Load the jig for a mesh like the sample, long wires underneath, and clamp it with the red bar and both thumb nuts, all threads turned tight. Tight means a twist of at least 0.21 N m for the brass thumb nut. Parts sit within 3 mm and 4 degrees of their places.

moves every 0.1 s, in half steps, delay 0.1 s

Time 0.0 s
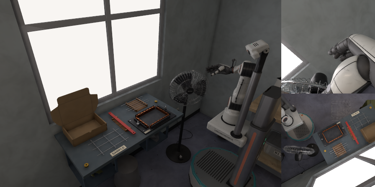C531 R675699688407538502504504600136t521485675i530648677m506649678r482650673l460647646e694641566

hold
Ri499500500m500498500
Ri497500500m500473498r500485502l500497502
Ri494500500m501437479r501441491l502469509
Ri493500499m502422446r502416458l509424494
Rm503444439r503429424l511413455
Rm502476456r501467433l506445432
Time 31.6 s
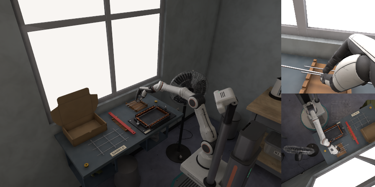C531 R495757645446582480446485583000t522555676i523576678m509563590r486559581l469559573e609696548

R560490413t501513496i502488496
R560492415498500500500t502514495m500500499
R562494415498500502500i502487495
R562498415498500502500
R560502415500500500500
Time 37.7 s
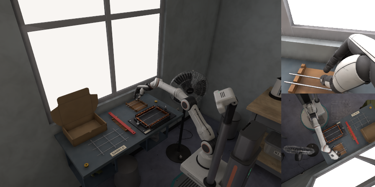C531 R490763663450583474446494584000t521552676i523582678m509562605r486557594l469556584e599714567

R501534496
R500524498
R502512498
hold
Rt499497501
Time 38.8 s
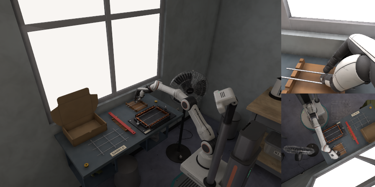C531 R490769662450583474446494584000t522555677i523580679m509562605r486557594l469556584e599714567

Rt500505498i501494498m500500499r500500499
Rt501510496i502489496m500500496r500500496l501500496
Rt501508497i502491497m500500495l501501496
Rt501506498i501494498m500500495r500500496
R500494498m500500495r500500496l501501497
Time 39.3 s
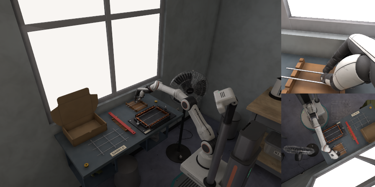C531 R490769662450583474446494584000t522556677i523578678m509562600r486557590l470557581e599714567

R501474494502498502500m500500496r500500496l501501497
R503452488502492502500m500500496r500500496l500501497
R507448471505482505500t501507498i501493498m500500496r499501496l500501497
R508462455506470510500m500500496r499501496l500501497
R510474447506466512500m500501496l500501497
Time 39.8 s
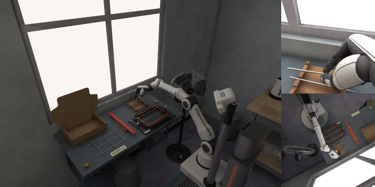C531 R490760656451582470436489576000t522556677i523578678m509562594r486557584l470558576e601711565

R513482443503464513500t501509497i501492497m500501497r500501497l500501497
R511486441503464513500t501510496i501490496m500501497r500502498
R511488443503464513500t501512496i502489496m500501498r500502498
R511492441501464513500t501513496i502488496
R513494441499464512500t502515495i502487495r499502499
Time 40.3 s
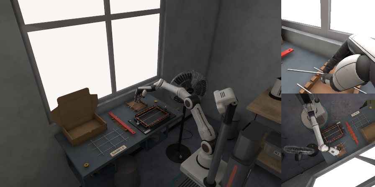C531 R493756642453578460418478553000t522556676i523577678m509564590r486559580l469559573e604709564

R512494439499462512500
R512496439499462514500t502514495
R512496439499462514500r500501499
R514496439497464512500
R512498439497464512500
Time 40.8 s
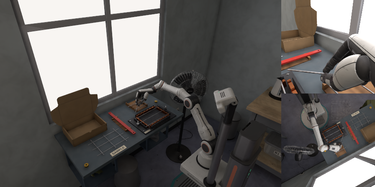C531 R497755623460574445408466521000t522557676i523577678m509564590r486561580l469560573e603711566

R512498439495462511500
R512498437495462513500
R512498439495462513500
R512500439493462511500
R510502439493462511500
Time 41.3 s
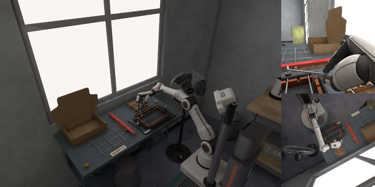C531 R500755606473568432411455491000t522557676i523577678m509564590r486561580l469559573e599716569

R509502441493462511500
R509504441492462510500
R511508443490462508500
R508514444492464508500
R506524454492470506500
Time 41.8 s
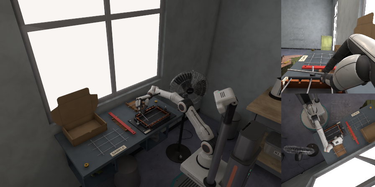C531 R504756590490563423423446466000t522557676i523577678m509564590r486561580l469559573e592723570

R505530468493478505500
R503520484
R501506494
hold
Rt502509497i501491497m500500499
